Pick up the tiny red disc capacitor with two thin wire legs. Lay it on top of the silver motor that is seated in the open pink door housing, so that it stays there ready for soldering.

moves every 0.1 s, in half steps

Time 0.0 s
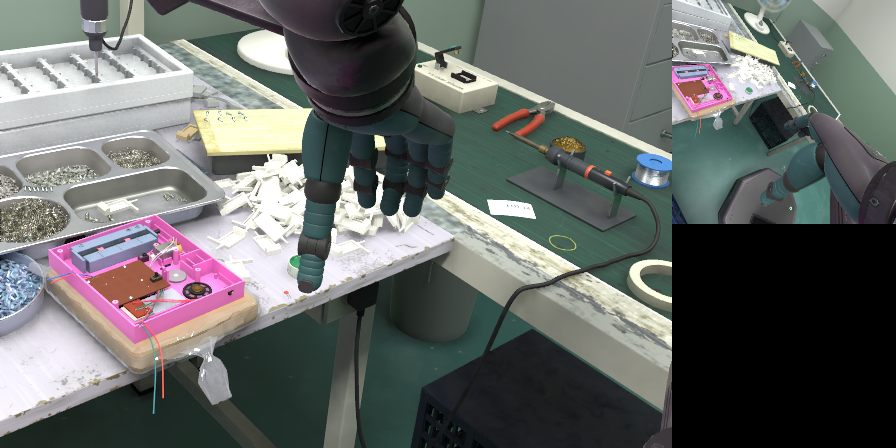C531 R513578378500600500539500592096t515488623i521606624m504606625r487607622l472604602e578481372

R502498499
Rm500498500
Ri498500500m500481499r500489501l500498501
Ri496500500m500456485r500458494l502476507
Ri495500500m502445462r502437467l506446496
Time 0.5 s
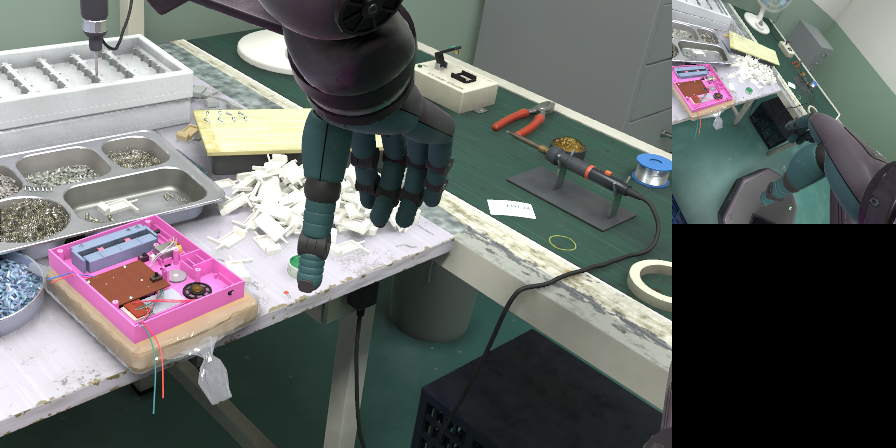C531 R513578377500600500539500592086t515488623i518605624m504572617r487577620l473589608e578481372

Rm502459456r503449447l507439468
Ri498500500m502482469r502477457l505461455
Rl501489465
Rm500499494r500500496l500500486
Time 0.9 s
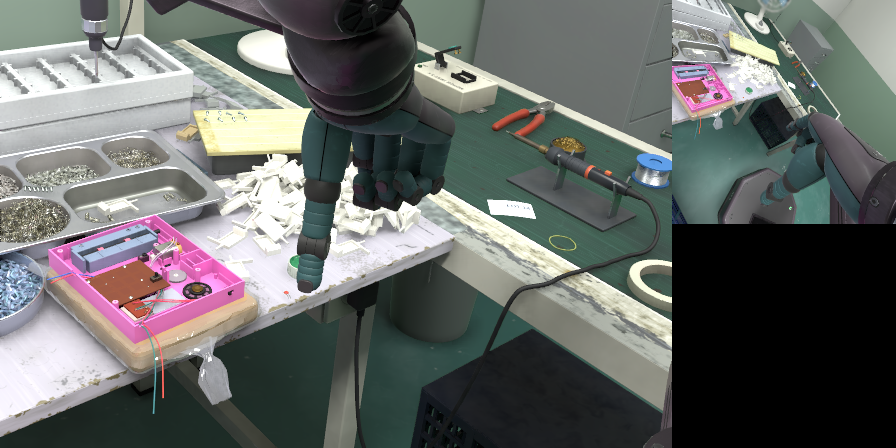C531 R513578377500600500539500592072t515488623i516605624m506543578r490540571l478538564e578481372

Rm500500495r500500498l501500497
Rr500500498l501500498e499496491
Rr500500498e500492474
R502500499r500500498l500500498e501486461
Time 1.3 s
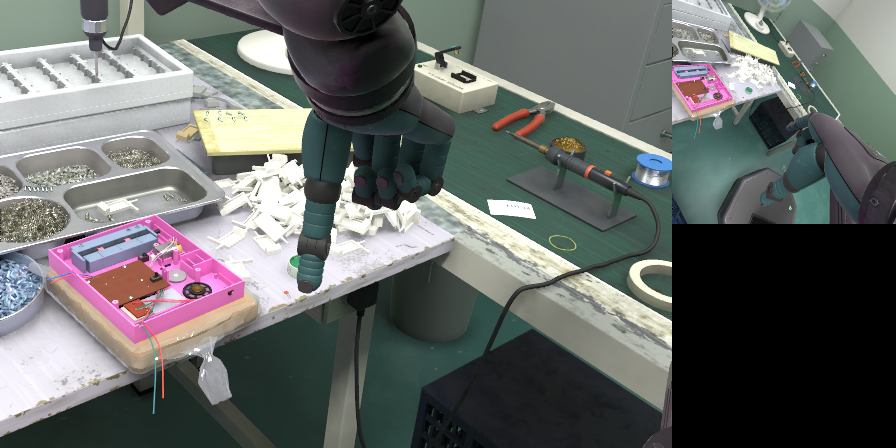C531 R513578378500600500539500592072t515488623i515605624m506543574r490539569l479538562e578480371

Rr500500498e501484454
Rt500502501i500498501r500501498l500501498e501486454
R502502506500492500500t500512501i500489501
R501506516500480500500i500488501
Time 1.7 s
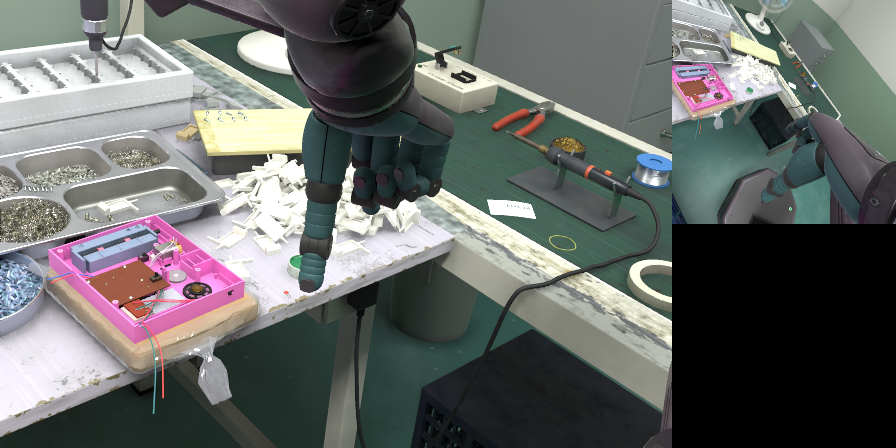C531 R513578378500600500537500593063t515493624i515598626m506543574r490540566l479539560e578478364

R498516530500468500500t500513501i500488499
R497524543500462500500i500488489
R494532557501458502500t500503498i500486483e511496509
R495540568501456502500t500506493i500489485e510500515
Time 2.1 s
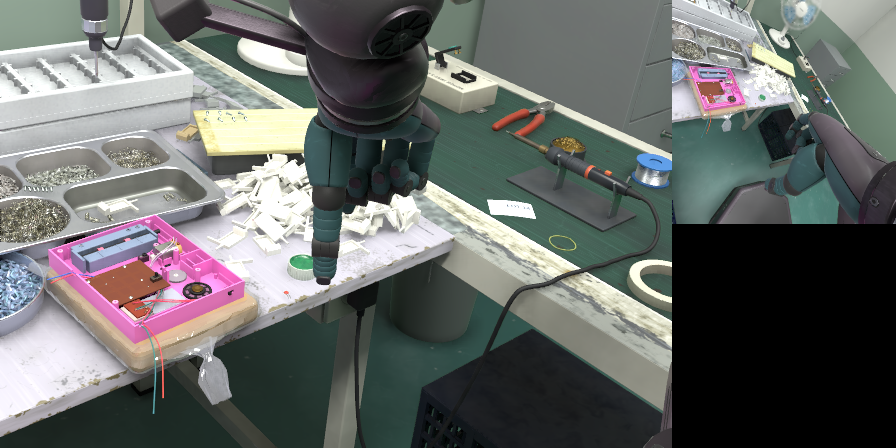C531 R512582385500600500517500599042t515504624i516579612m506543574r490540566l479539560e580477365

R493544577501454502500t500510485i501490492e507504522
R493548579500452500500t500510484i501490498e505508530
R492548582500452500500t501510488i502488500
R492548582500450500500t501510495i500495500
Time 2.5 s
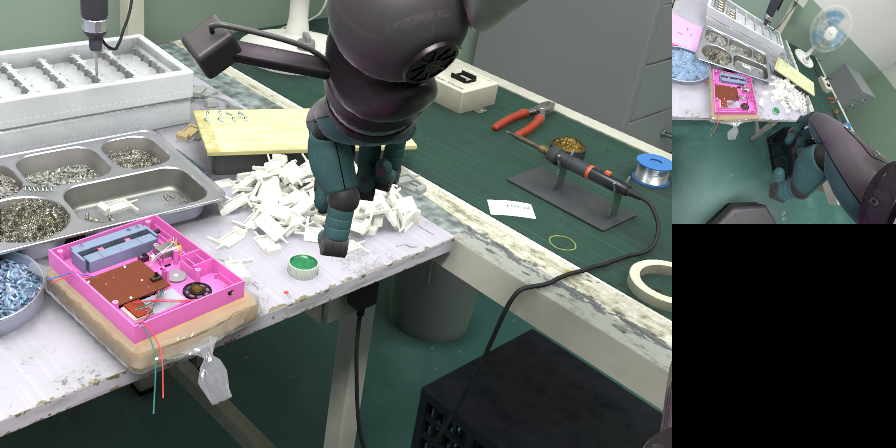C531 R511590398501600500491500600023t516517608i517567608m506543574r490540566l479539560e581478369

R494550581500450500500t501511498i500495500
R494552581501448502500t501510499i500497500
R493552579501448502500t501508500
R493552579501446502500t500502500i500499499
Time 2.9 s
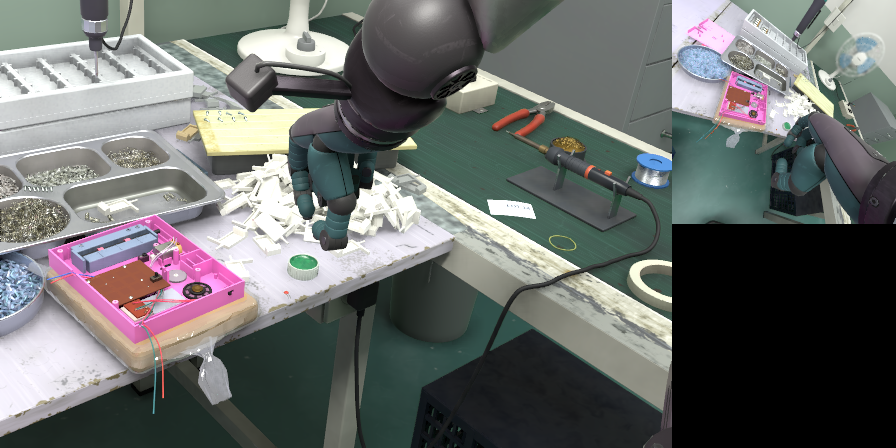C531 R509598411501600500464500593010t517529607i518564608m506543574r490540566l479539560e581481376

R491552580501446502500t500501498i501493497m500500499r500500498l500500499
R491554580499446503500t500501500i500499500m500500501r500500499l500499500
R493556579499448503500t501502499i501496499m500501500l501500500
R494556578500448500500t500500501i499503501m500500501r500500501l500500501
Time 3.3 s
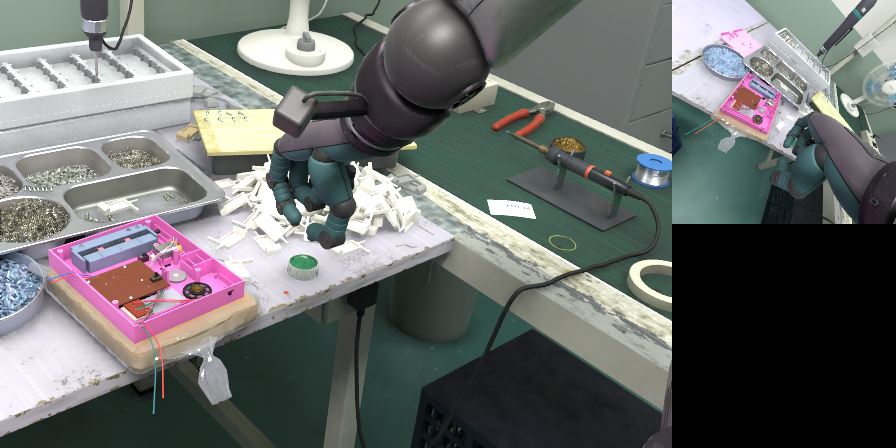C531 R508607423500600500438500578007t518531606i518561607m506544574r490540565l479539559e581486386

R493556577500448500500t500501500
R492558575501448502500
R491560573501450502500
R493562572501450502500
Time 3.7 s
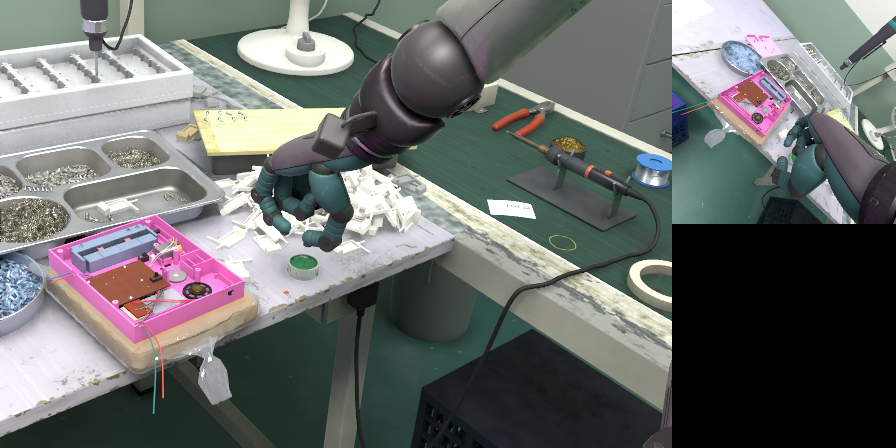C531 R506617436500600500419500558007t517531606i518563608m506543574r490540566l478539560e580495396

R492564568501452502500
R492564563501452502500e444566532
R495562554500454500500e460570541
R495560544500456500500e470570542
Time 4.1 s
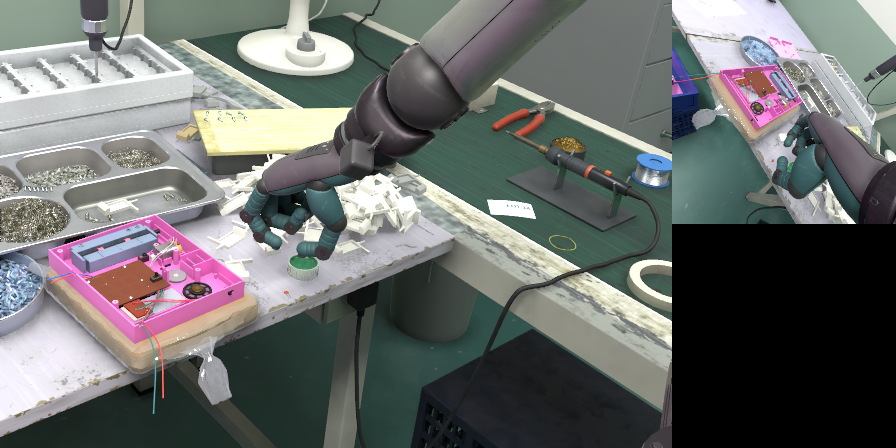C531 R505627446500600500406500535007t517531606i518563608m506543574r490540566l478539560e571504401

R498554530500458500500e480566539
R500548522501462502500e487560535
R501536512501472502500e492546527
R502526506
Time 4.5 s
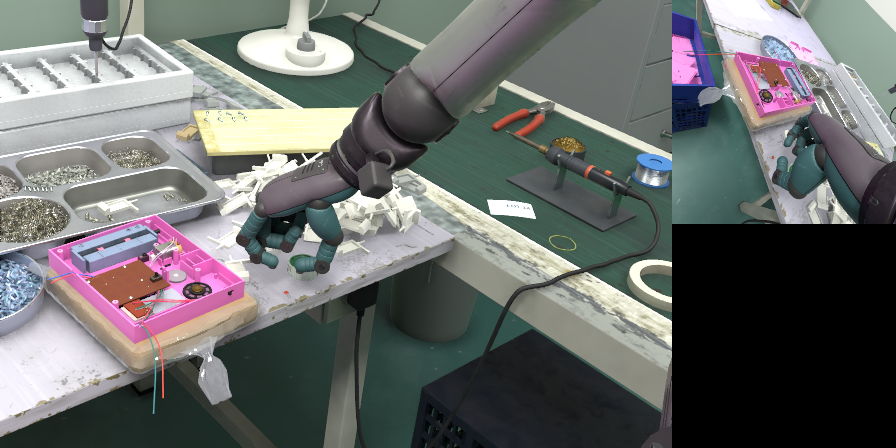C531 R505635449500600500401500516007t517531606i518563608m506543574r490540566l478539560e569513407

R501516502500492500500
hold
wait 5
R501496497
hold
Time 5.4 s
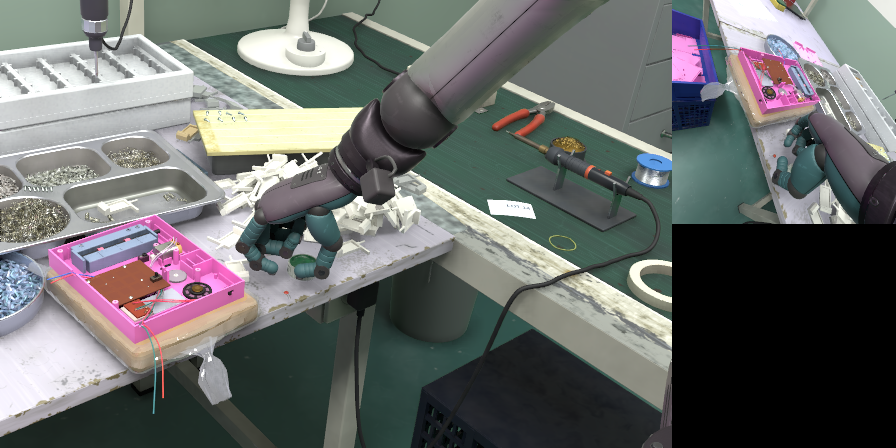C531 R505637450500600500401500513007t517531606i518563608m506543574r490540566l478539560e568516408

hold
R502498496
hold
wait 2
R501508494
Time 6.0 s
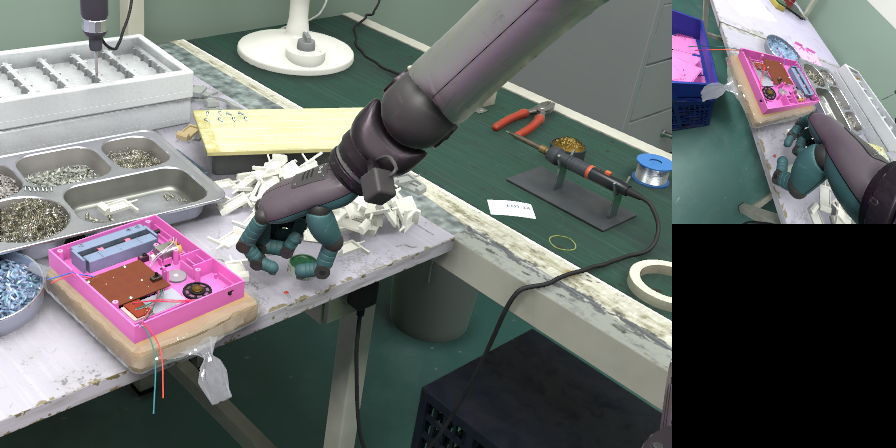C531 R505636449500600500401500513007t517531606i518563608m506543574r490540566l478539560e568515408

R501520494
R503528493
R501528494
R501522494
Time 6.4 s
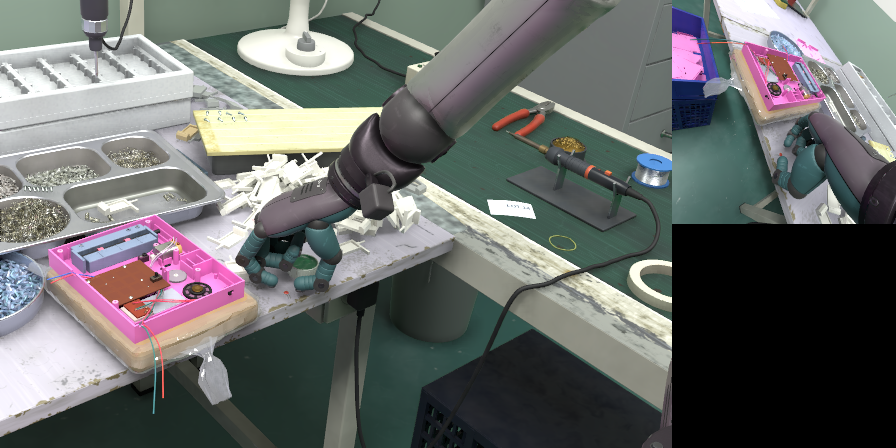C531 R505641449500600500401500513007t517531606i518563608m506543574r490540566l478539560e569518410

R501516497
R501510497
R502506499
hold
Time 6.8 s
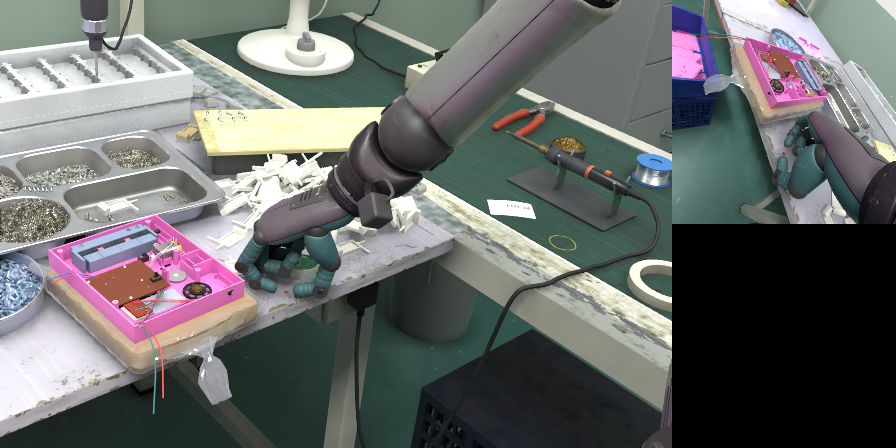C531 R505642449500600500401500513007t517531606i518563607m506543574r490540566l478539560e569520411

Ri500500501
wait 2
R502500496t500505500i500496501
R502498496
Ri500496500
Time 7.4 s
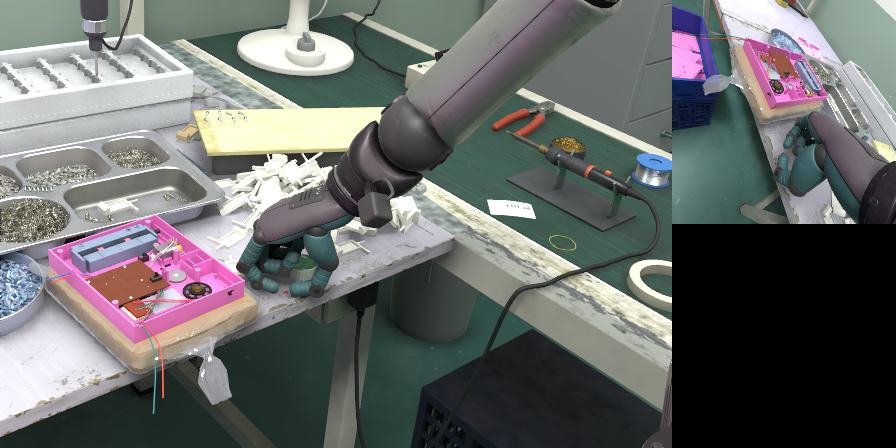C531 R505642449500600500401500513001t517535606i518560608m506543574r490540566l478539560e569520411

Ri501495500
Ri501495500
R502500499t500496500
Ri500496500
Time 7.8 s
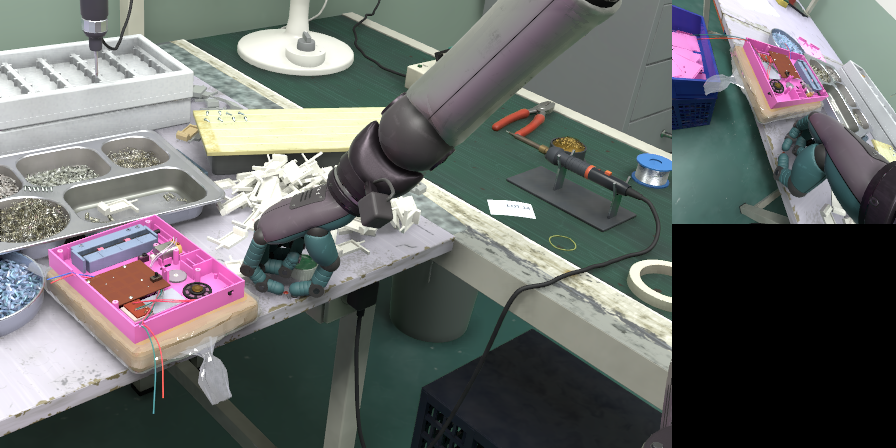C531 R505642449500600500401500513000t517535606i519555607m506543574r490540566l478539560e569519411

Ri500496500
Rt500501500i499500500m500500499r500500499l501500499
Ri500501500m500501498r500500498l501500498
Rt500503500i500501500r500500497
Rm500500498l500500498
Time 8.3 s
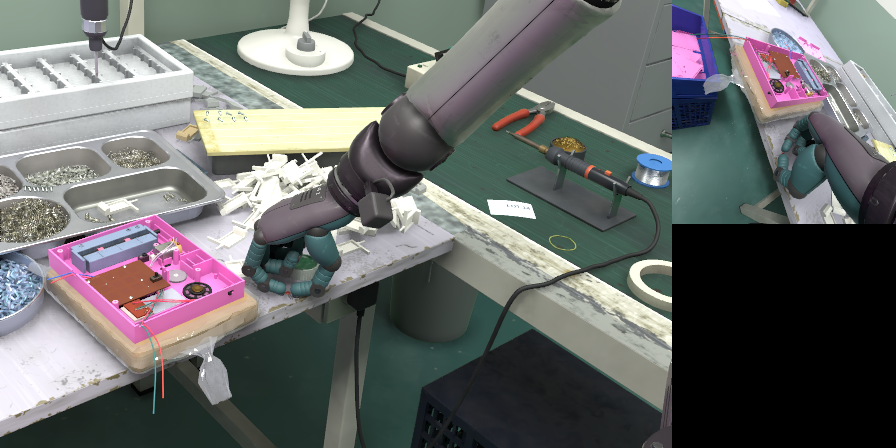C531 R505642449500600500401500513000t517535606i519553607m506544572r490540564l479539558e569520411

hold
Ri500500501
Rm500500499
hold
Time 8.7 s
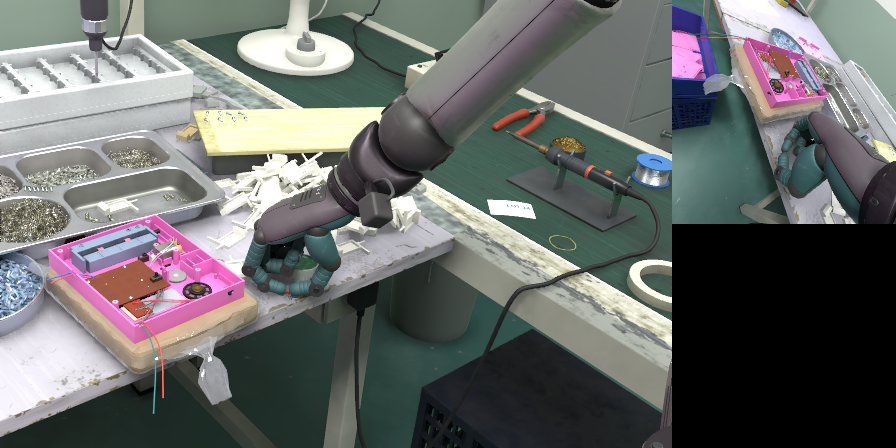C531 R505642449500600500401500513000t518536606i519553607m506543571r490540563l479539557e569520411

Rt500501500i500499500
R501498497
hold
Rr500501499
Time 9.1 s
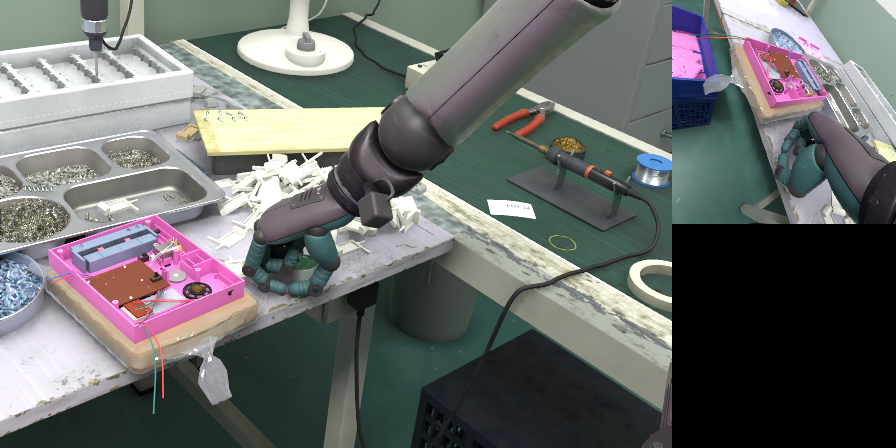C531 R505642449500600500401500513000t518536606i519553607m506543571r490540563l479539557e569520411

hold
Rt500501499
hold
Ri500499500
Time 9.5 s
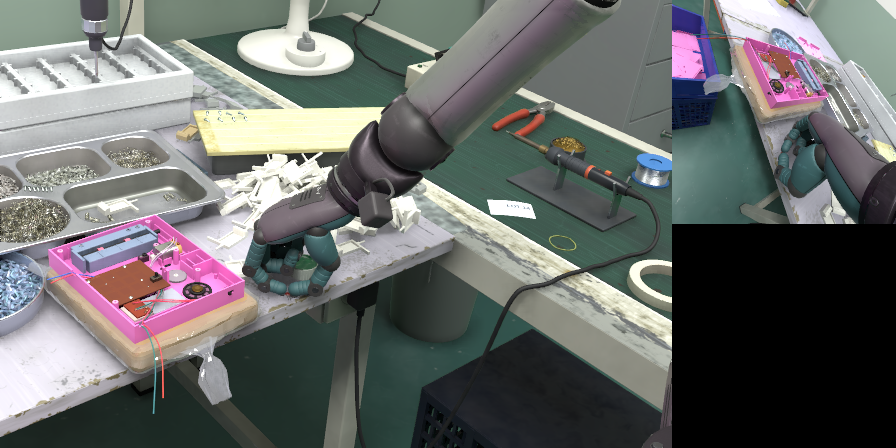C531 R505642449500600500401500513000t518537606i519553607m506543571r490541562l479539557e569519411

Rt500501500
hold
hold
hold
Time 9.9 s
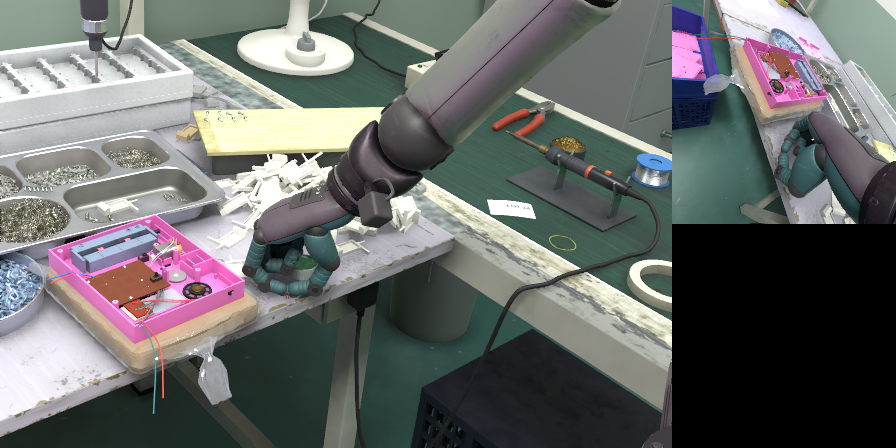C531 R505642449500600500401500513000t518537606i519552607m506543571r490541562l479539557e569519411

R501496497
hold
R501492497
R502488499
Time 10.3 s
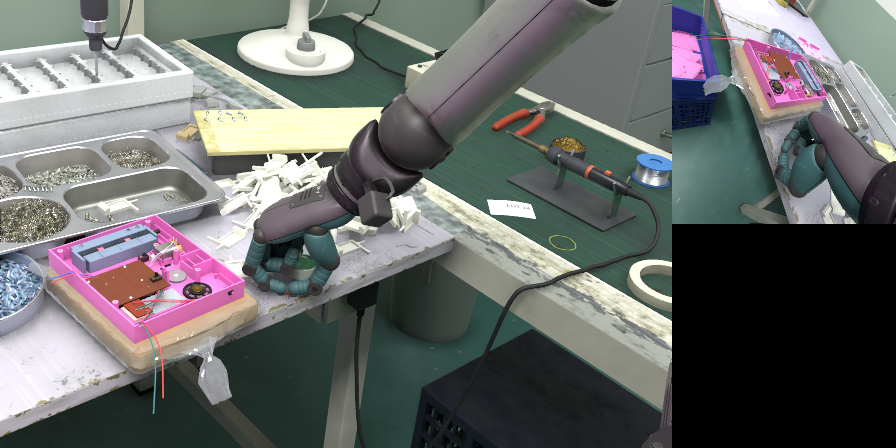C531 R505642449500600500401500513000t518537606i519552608m506543571r490541562l479539557e569519410

R502478499500502500500
R501464497499506498500
R498448497499514496500
R486430497498520494500
